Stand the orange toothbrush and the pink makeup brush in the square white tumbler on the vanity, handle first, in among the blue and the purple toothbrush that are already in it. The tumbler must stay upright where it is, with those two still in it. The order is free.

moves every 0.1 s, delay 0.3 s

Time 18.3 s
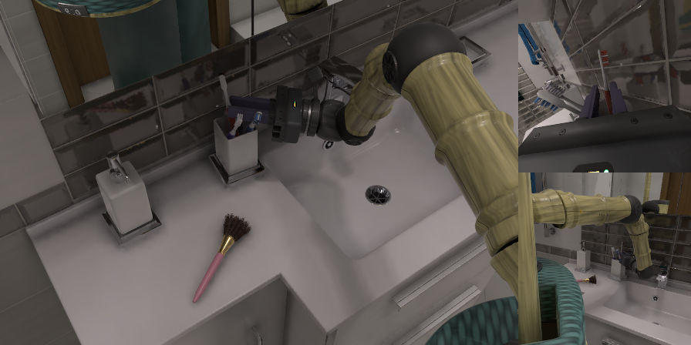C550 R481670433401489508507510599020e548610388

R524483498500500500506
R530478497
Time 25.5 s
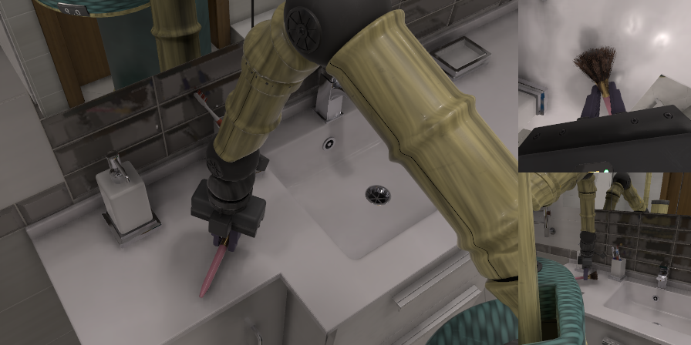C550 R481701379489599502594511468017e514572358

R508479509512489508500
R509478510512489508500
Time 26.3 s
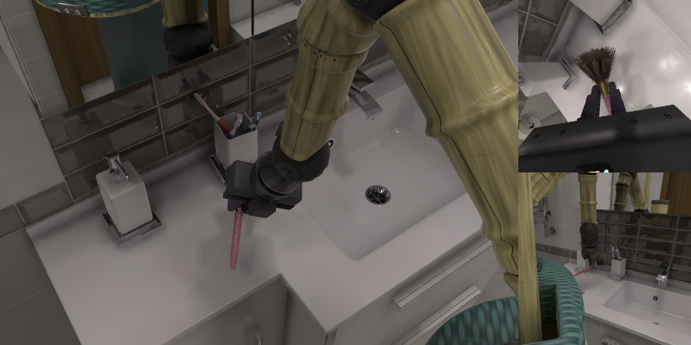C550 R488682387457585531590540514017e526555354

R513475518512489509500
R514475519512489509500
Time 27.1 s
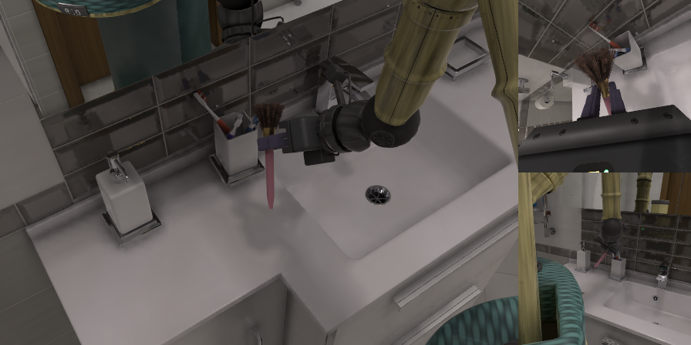C550 R499661402429559538569547556017e547550360

R506482527512489509500
R504484528512489509500
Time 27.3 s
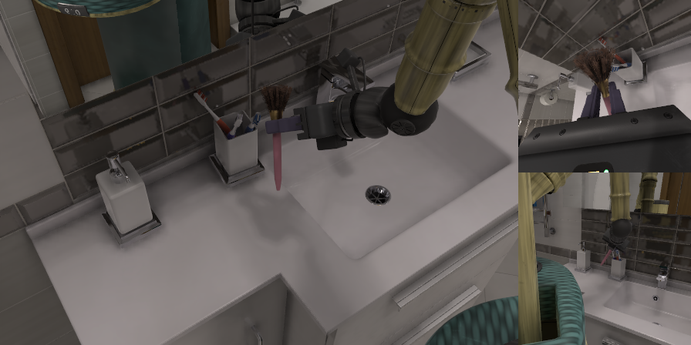C550 R501656407422551537560545566017e553551363

R499488528512489508500
R494491528512489508500
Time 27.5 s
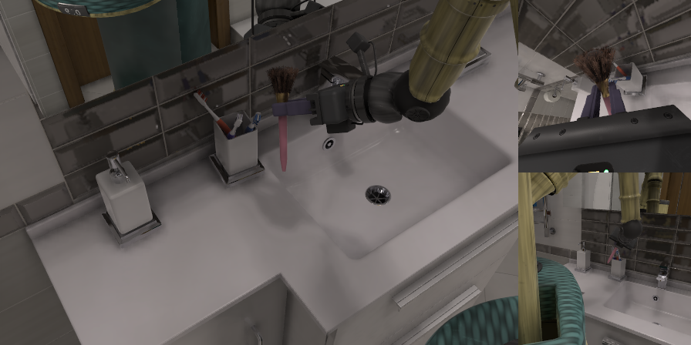C550 R504651413416543534552542575017e557554365

R488494527512489508500
R482497526513489509500
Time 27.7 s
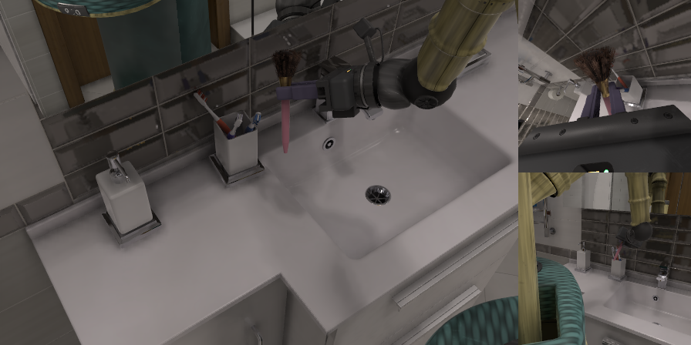C550 R504648419411534530542538582017e561557369

R474502523513489509500
R468506519511490508500
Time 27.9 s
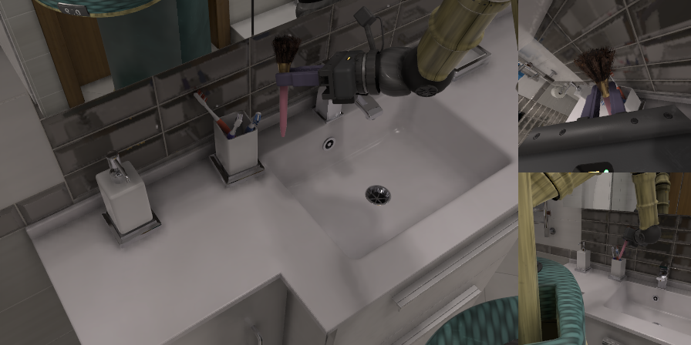C550 R503646425407526525532532589017e562562373

R472507512509492506500
R480506505507494505500
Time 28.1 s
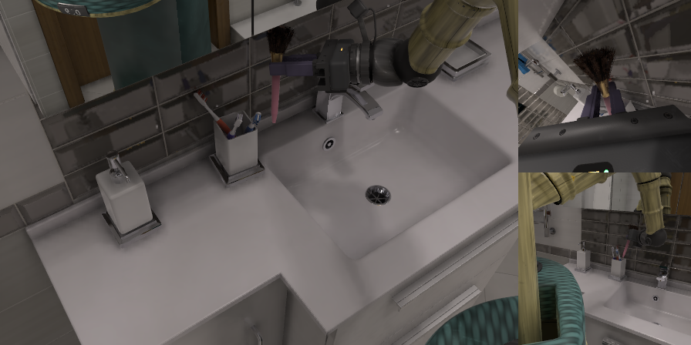C550 R498645433403516516520523595017e561574380

R490503501
hold
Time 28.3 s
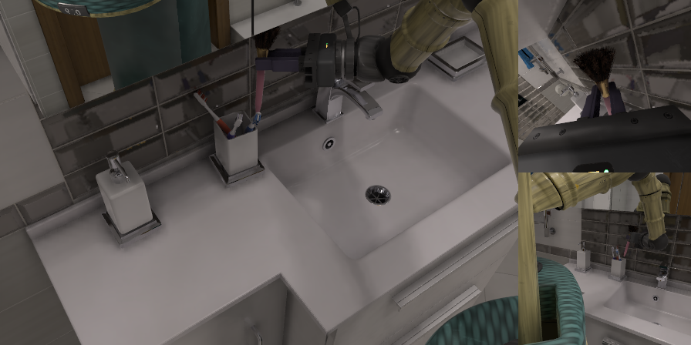C550 R492646436401510511513518598017e560579382

R500500500500500500500
hold
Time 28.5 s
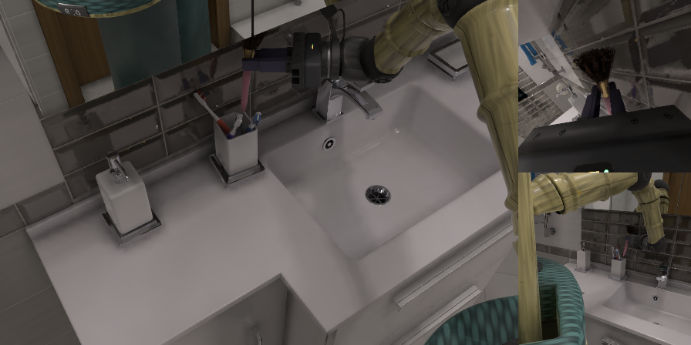C550 R487648437400506506507512599017e557585384

hold
R500508499
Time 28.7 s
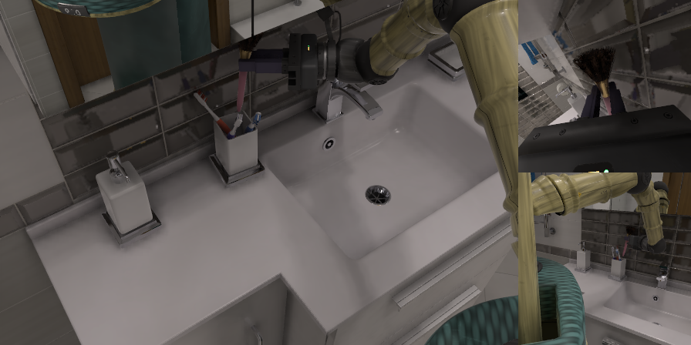C550 R487648437400505506507512599017e557585384

R500518497500500499500
R498529497
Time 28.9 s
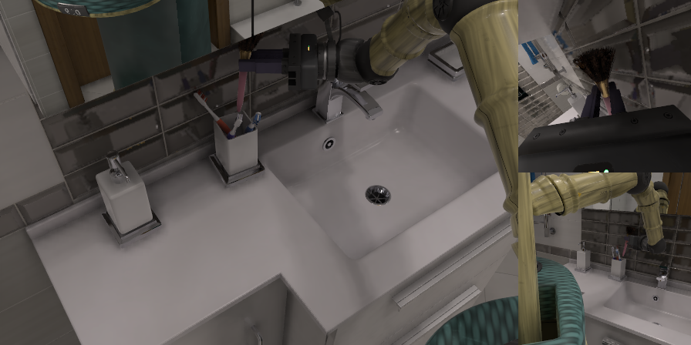C550 R487648437400505506506512599017e557586384

R496535497
R496536496
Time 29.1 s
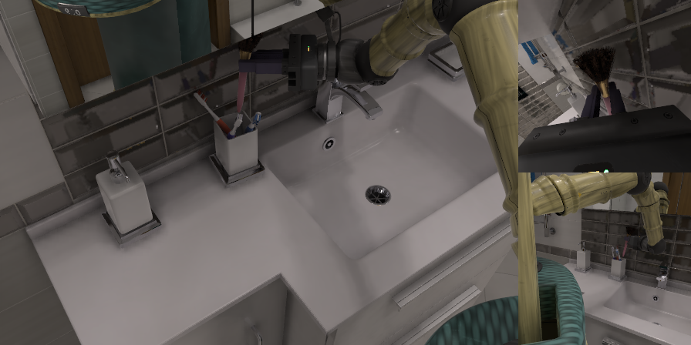C550 R487649437400505506506512599017e557587385

R497531496
R497524497
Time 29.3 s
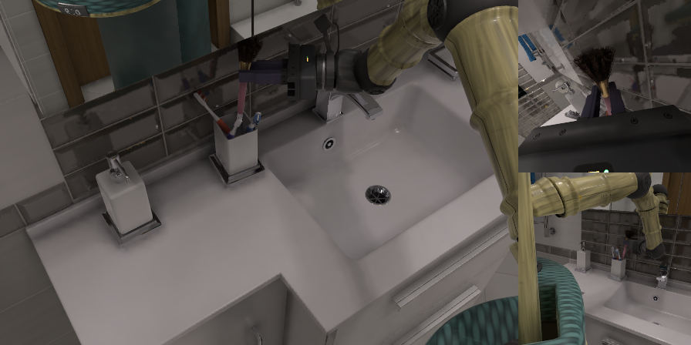C550 R487656436400506506507512599017e556591386

R498517499
R499511499
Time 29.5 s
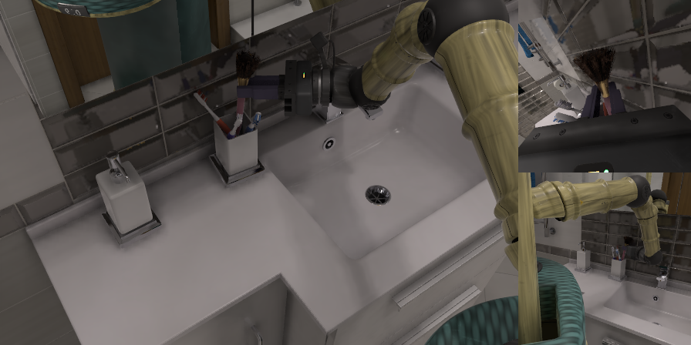C550 R485666435400506506506512599017e555600388

R500506500501501500500
R500503500
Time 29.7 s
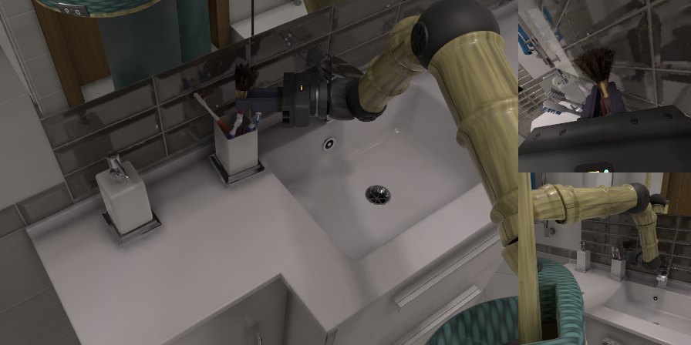C550 R485669435400506506506512599017e555602388

hold
hold
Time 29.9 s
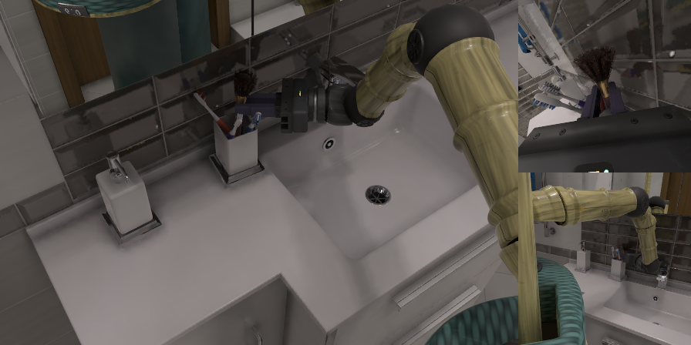C550 R485672435400506506507512599017e554604388

R500499500500500500514
hold
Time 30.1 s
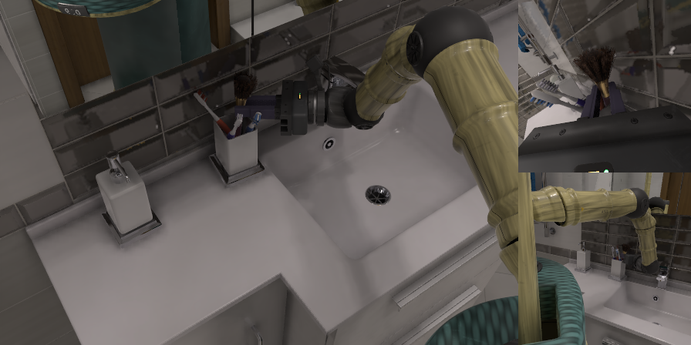C550 R485673435400506507507511599017e554605389

hold
hold
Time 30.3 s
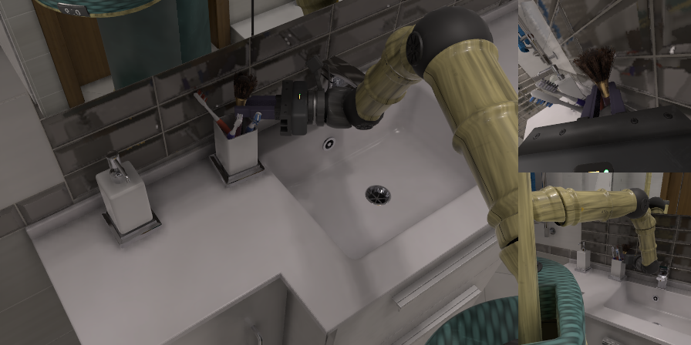C550 R484673435400506507507511599017e554605389

R502500500
R511498499500501500500
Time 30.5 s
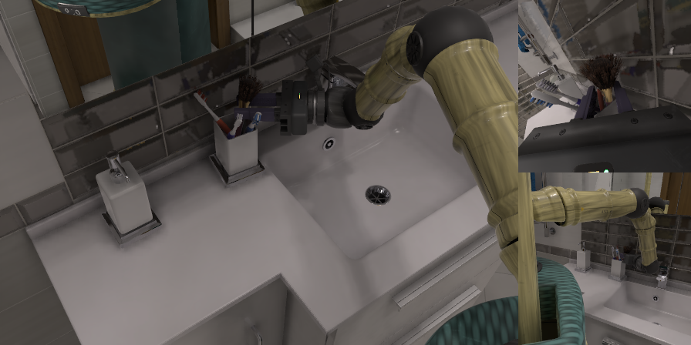C550 R484673435400506507507511599031e554605388

R521495499500503500509
R529490500500505500500
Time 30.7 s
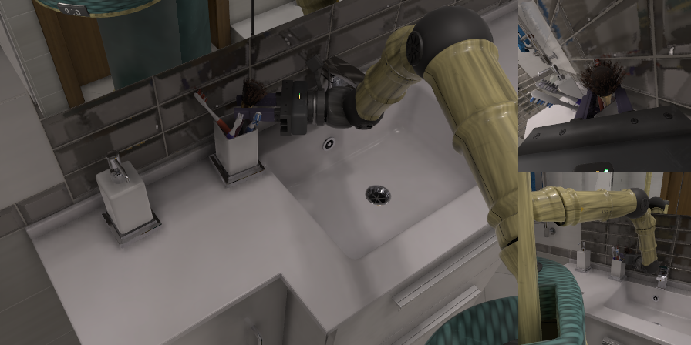C550 R484673435400506507507511599031e554605388

R533484499500507500520
R536477497500509500500
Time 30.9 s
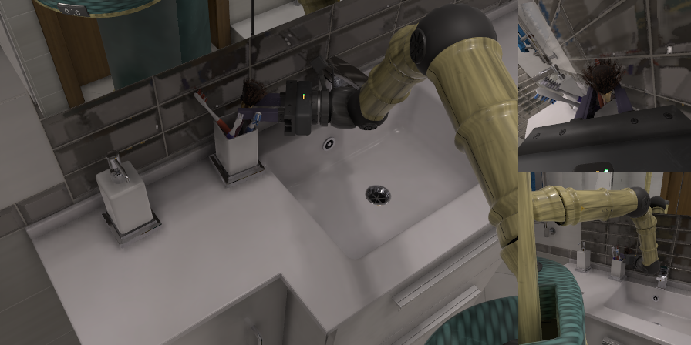C550 R488672435401506508509511599031e556604389

R537471496500510500508
R531471494500509500500
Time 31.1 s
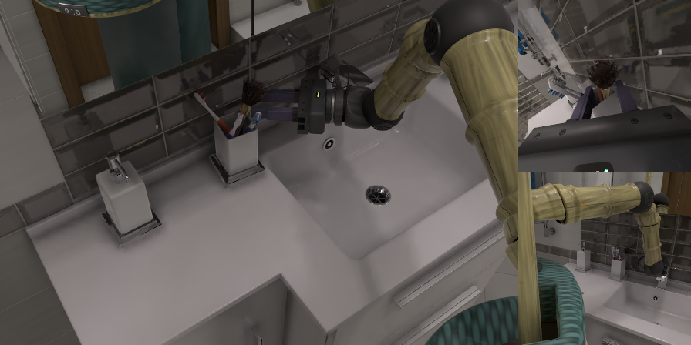C550 R496669435401506514515511598052e561597388

R523476495500507500500
R512487497500504500500
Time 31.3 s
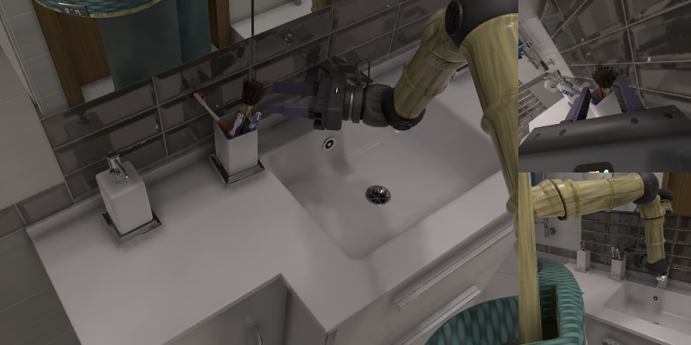C550 R503664434402506520521511597060e564593387

R504496499
hold
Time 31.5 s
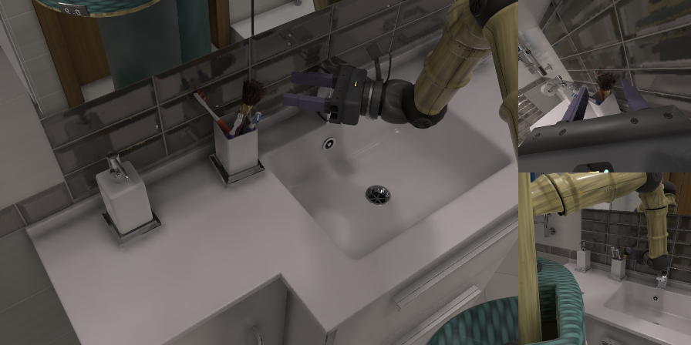C550 R509658433404506527527511596060e568585385

hold
hold
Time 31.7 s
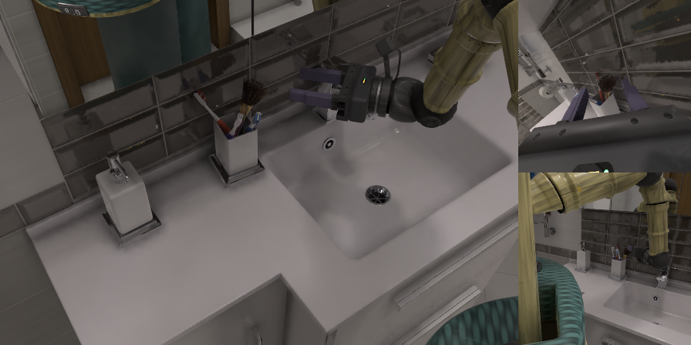C550 R511656432405506529530511595060e569581384

hold
hold
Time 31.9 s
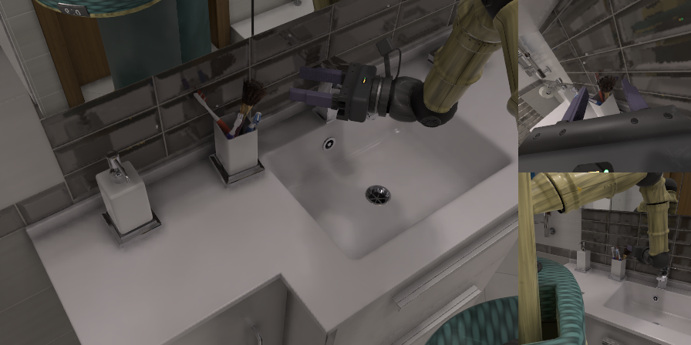C550 R511656432404506529529511595060e569581384

hold
hold
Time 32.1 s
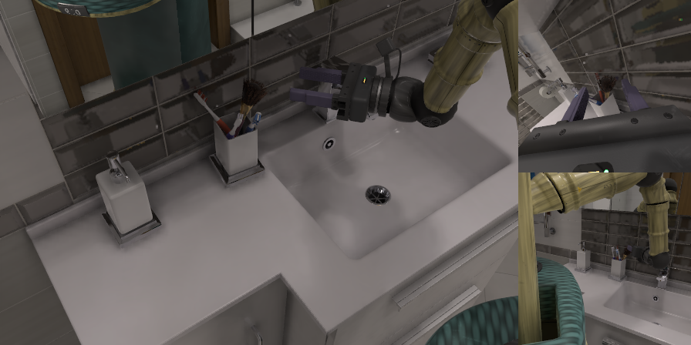C550 R511656432404506529529511595060e569581384

hold
hold
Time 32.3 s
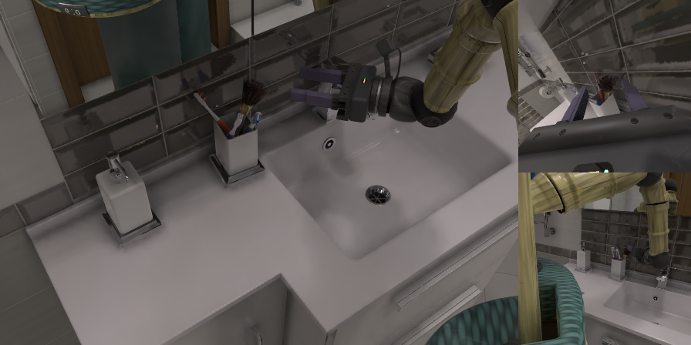C550 R511656432404506529529511595060e569581384

hold
hold
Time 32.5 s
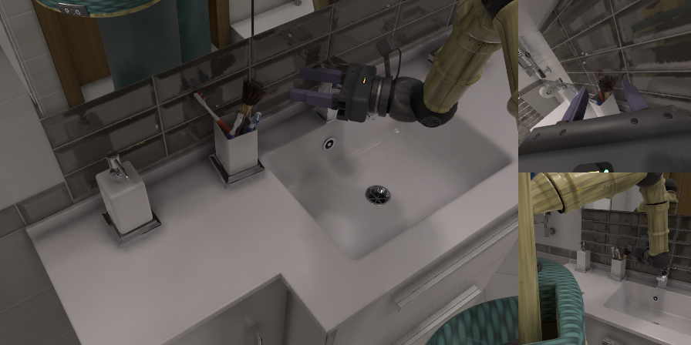C550 R511656432404506529529511595060e569581384

done
